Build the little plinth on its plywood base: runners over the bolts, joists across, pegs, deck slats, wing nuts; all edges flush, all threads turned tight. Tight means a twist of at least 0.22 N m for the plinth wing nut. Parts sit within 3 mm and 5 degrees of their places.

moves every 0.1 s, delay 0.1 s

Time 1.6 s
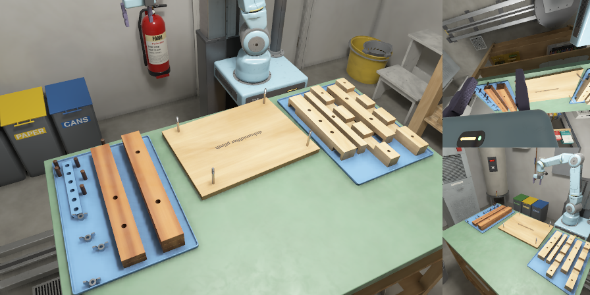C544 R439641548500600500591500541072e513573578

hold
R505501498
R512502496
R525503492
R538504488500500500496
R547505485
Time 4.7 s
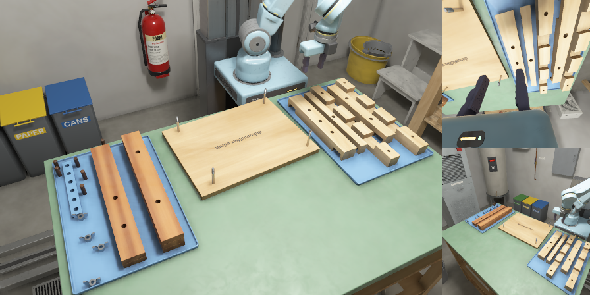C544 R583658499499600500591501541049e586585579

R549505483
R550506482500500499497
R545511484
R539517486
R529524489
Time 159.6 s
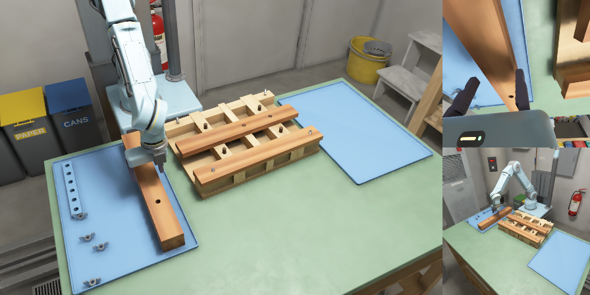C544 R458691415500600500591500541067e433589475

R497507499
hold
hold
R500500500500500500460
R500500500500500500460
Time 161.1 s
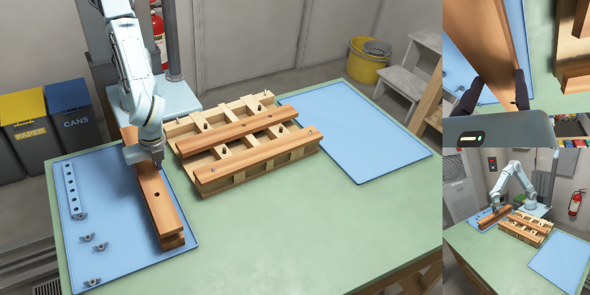C544 R457685415500600500591500541057e433587476

R518485507500511500500
R525495509500515501500
R529498510500517500500
R531500512500518500500
R530500511500518500500
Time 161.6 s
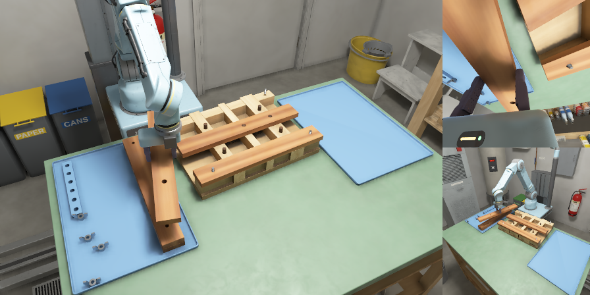C544 R467679419500600500598500519057e438585482

R530500511500517500500
R530500511500517500500
R530499512500518500500
R530499512500518500500
R530500512500518500500
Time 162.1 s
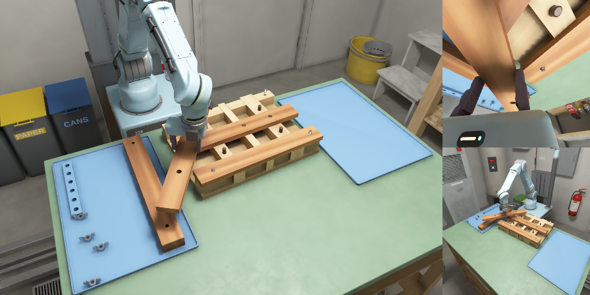C544 R486678426500600500598500481057e447585485

R530500511501518500500e515504502
R530500511501518500500e514504502
R530499511500518500500
R530499512500517500500
R530500511500517500500
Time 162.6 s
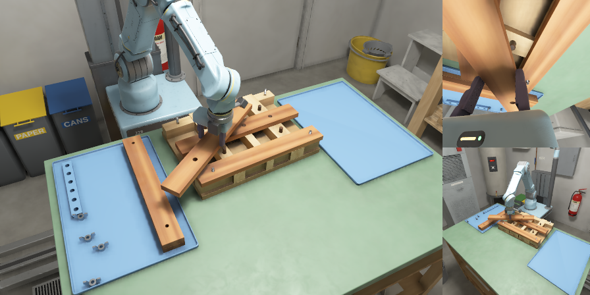C544 R502678432500600500585500448057e456587487

R529500511500518500500
R530499512500518500500
R530499512500518500500
R530500511500517500500
R526501510500516500500
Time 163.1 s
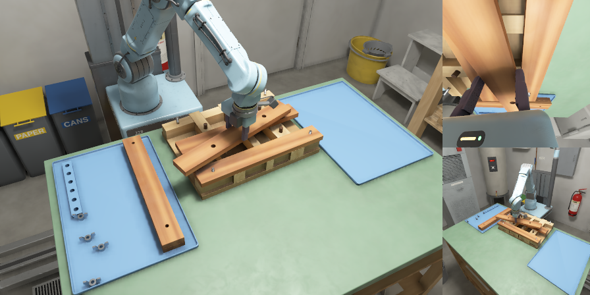C544 R519679438500600500563500422057e467590490

R522503509500513500500
R514509505500508500500
R506513502500503499500
R501510500
R500502501500500500500
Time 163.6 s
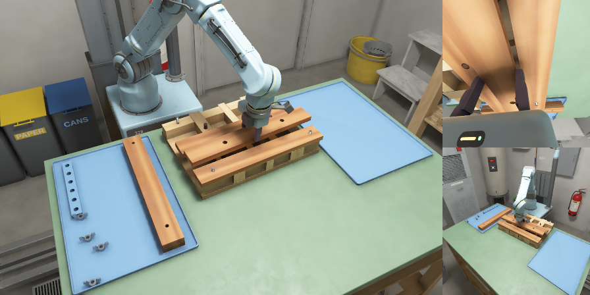C544 R527682441500600500548500413057e474594491

hold
R500500500
hold
hold
R500500500500502500500
R499501500
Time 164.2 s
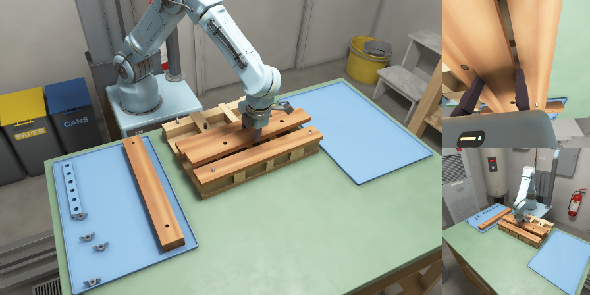C544 R527683441500600500548500413057e474594491

R499502500
R500502500
R500503500
R500504500
R500505500
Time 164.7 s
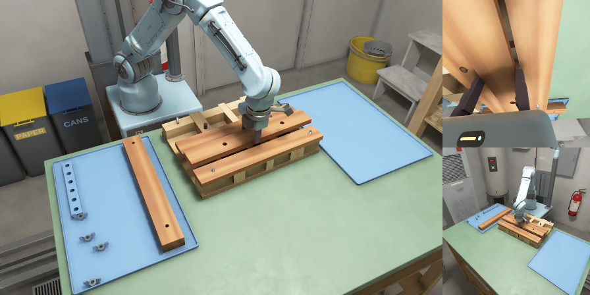C544 R527685441500600500547500412057e475595491

R500505500
hold
hold
R500499501500501500500
hold
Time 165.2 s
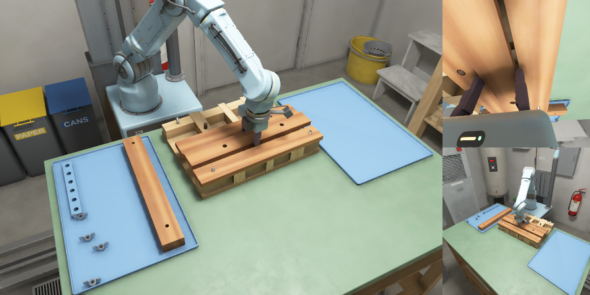C544 R527687441500600500547500412057e475595490

R500500500
hold
hold
hold
R500502500
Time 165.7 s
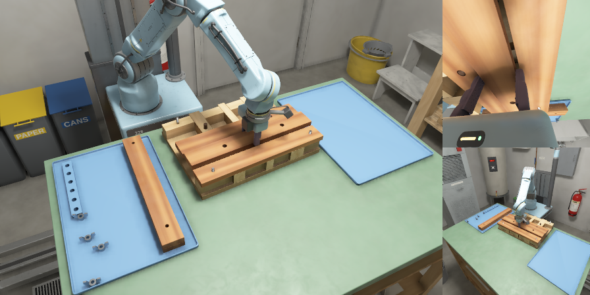C544 R527687441500600499546499411057e475595491

R500504500500500500510
R500504500
hold
hold
R500500499
R500499498
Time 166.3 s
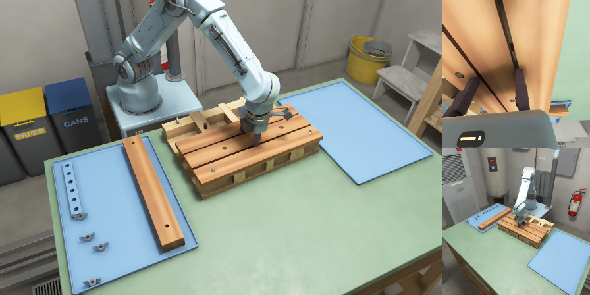C544 R527688441500600499546499411067e476596490

R501498498
R501492498
R500485499
R496483499500498500500
R492486498500495500500
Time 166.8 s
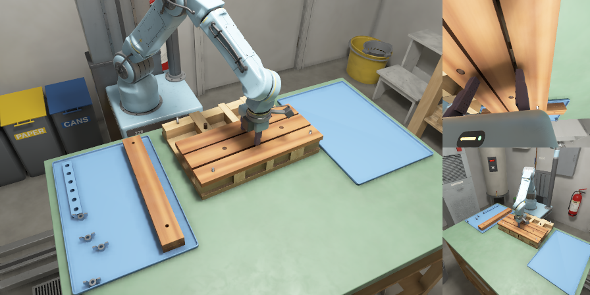C544 R527686440500600499546499411067e475595491

R485492494500490500500
R477497491500486500500
R472500490500483500500
R471500489500482500500
R471500490500482501500
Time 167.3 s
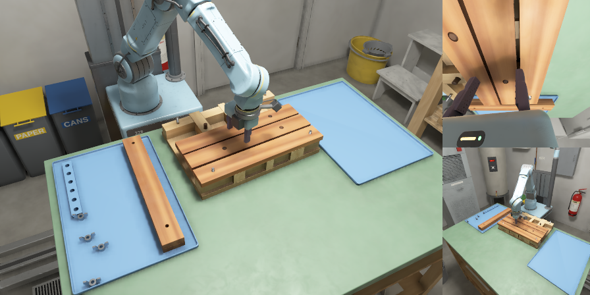C544 R517681437500600499564499423067e467591489

R470501489500482501500
R471500489500482500500
R471500490500482500497
R470500489500481500500
R471500489500482500500
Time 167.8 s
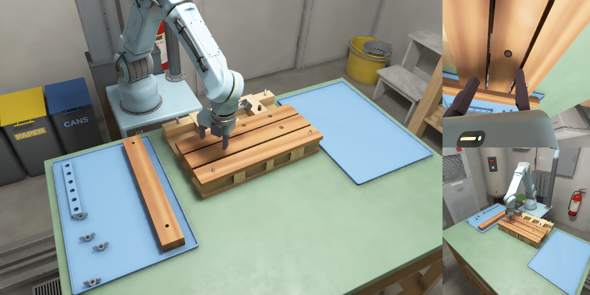C544 R501681431500600499586499450067e457588486

R470500489500482501500
R471500490500482501500
R471500490500482500500
R470500489500482500500
R471500489500482500500
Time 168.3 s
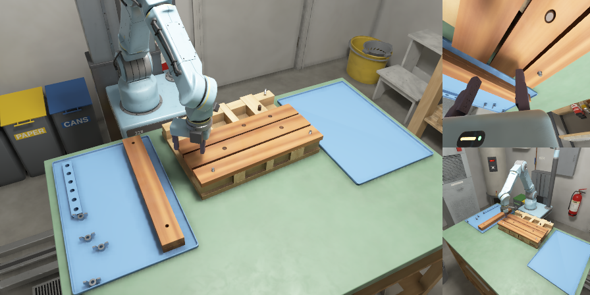C544 R485681425500600500598500482064e448586484

R471500490500482500500
R470500489500482500500e480499493
R470500489500482501500
R470501489500482501500
R472503490500483500500
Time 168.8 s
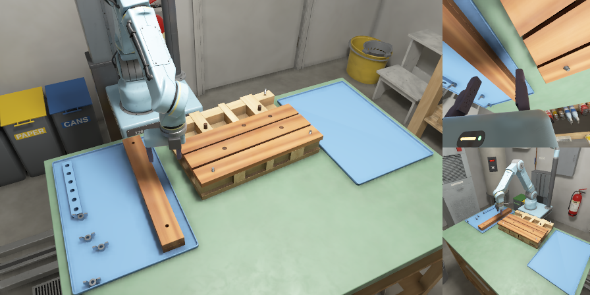C544 R469681419500600500599500517064e438585481

R476514491500485500500
R482524493500488500500
R490526496500493500500
R495520499
R499511500
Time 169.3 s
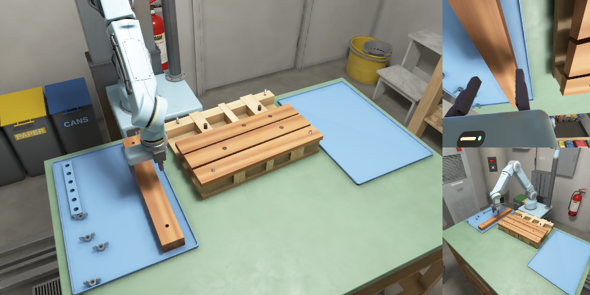C544 R457689415500600500591500541064e432588475

hold
hold
hold
R500504500
R500509500
R500515500
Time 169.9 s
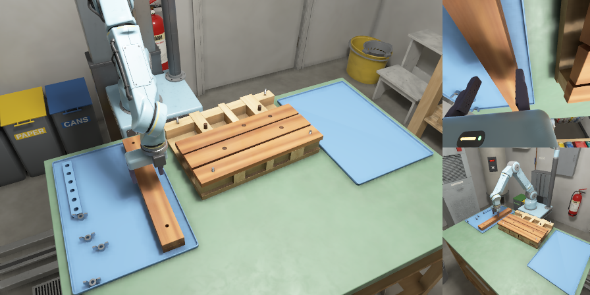C544 R457692415500600500591500541064e433589473

R500517500
R500514499
R499510499
hold
hold
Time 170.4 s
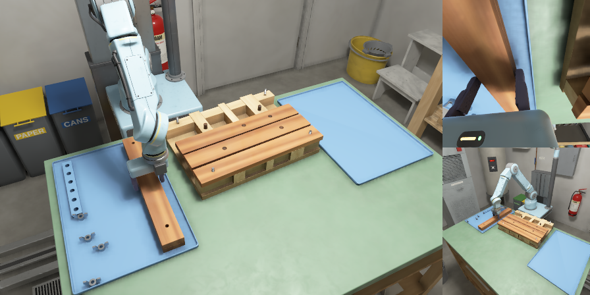C544 R457700415500600500591500541064e434592469

R500500500500500500460
R500500500500500500460
R500500500500500500460
R500500500500500500460
R500500500500500500490
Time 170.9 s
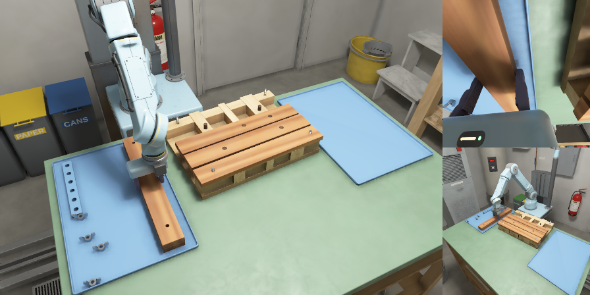C544 R457700415500600500591500541058e434592469

R500500500500500500490
R500499500500500500490
R500492500
R500482500
R500468501
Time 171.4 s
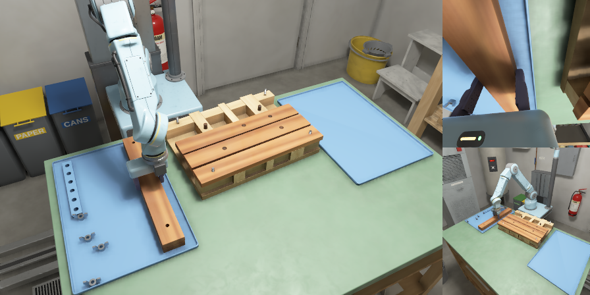C544 R457699415500600500591500541057e433592470

R502458503500501500500
R507461511500507500500
R514471519500512500500
R518485525500516500500
R519495528501517500500
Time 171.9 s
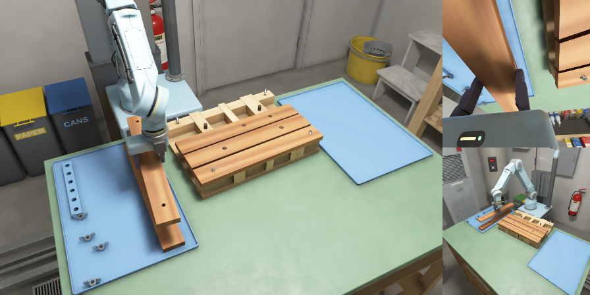C544 R460681419500600500595500531057e433584482

R520499529501517500500
R520500529500517501500
R519500528500517501500
R519500528500517500500
R519499528500517500500
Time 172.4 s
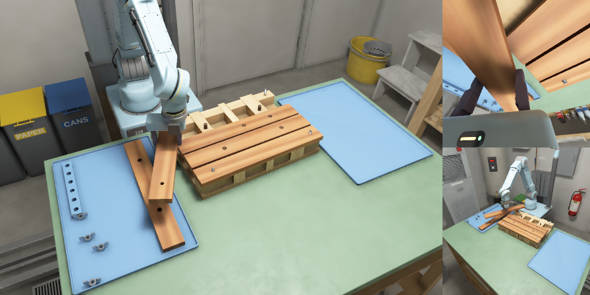C544 R471680435500600500600500498057e439580492

R520499530500518500500
R520499529500518500500
R520500529501517500500
R520500529501517500500
R520500528500518500500
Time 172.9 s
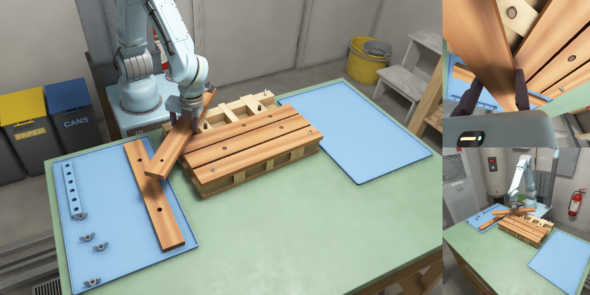C544 R482680451500600500594500465057e443577501

R519500528500517500500
R520499529500517500500
R520499529500518500500
R520499529500518500500
R519500528501517500500
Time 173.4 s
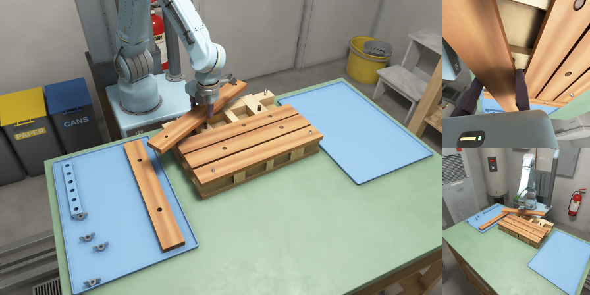C544 R492680465500600500578500438057e446576508

R519500529501517500500
R519500527500516500500
R516500523500514500500
R511504516500510499500
R506508509500505499500
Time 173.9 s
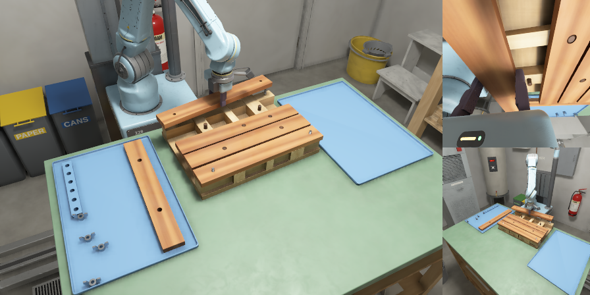C544 R502680480499600499554500416057e450576513

R502506504501502500500
hold
hold
hold
R500500500500501500500
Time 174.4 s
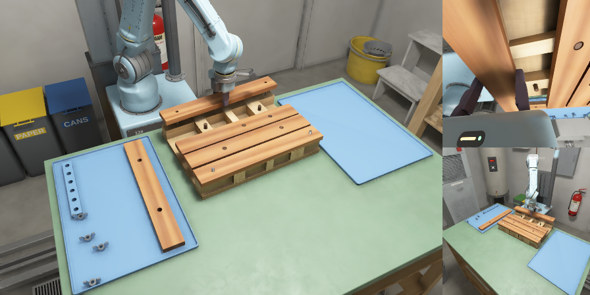C544 R505683484500600500548500412057e452576513

R500501500500502500500
R500502500
R500502500
R499503500
R499504500
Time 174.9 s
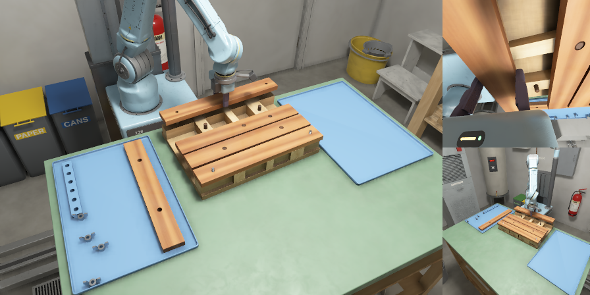C544 R505684484500600500546500411057e452577513

R500504500
R500504500
R500503500
hold
hold
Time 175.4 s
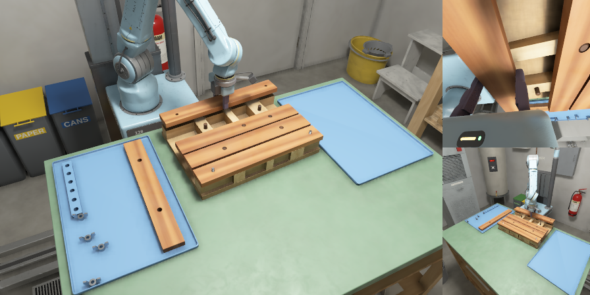C544 R504686483500600500546500411057e454577512

hold
R500506500
R501512499
R501512499
R500509500500500500510
R500506500
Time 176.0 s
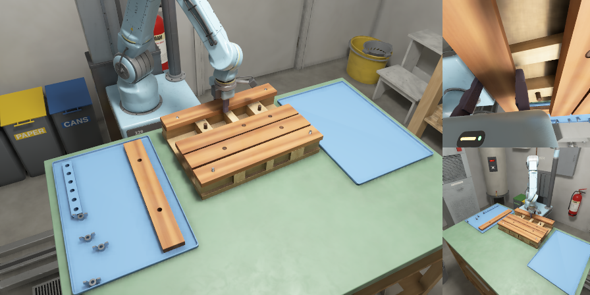C544 R505690483500600500546500411057e456578510

hold
hold
hold
R501500498
R501498497
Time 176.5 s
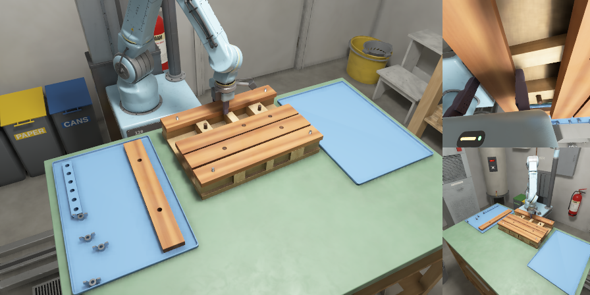C544 R505691483500600500546500411067e457579510

R501491498
R500483499
R496477495499497500500
R492476489500493500500
R487485482500488500500
